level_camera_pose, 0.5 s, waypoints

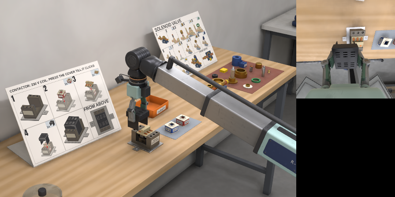R -23 854 1643, 0 100 0, 61 0 79, 57. Base. Camera 1003, 1 43 90, 100 -2 0
R494714661500600500561500579057 B500500500

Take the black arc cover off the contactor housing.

R485731648500600500561500579045
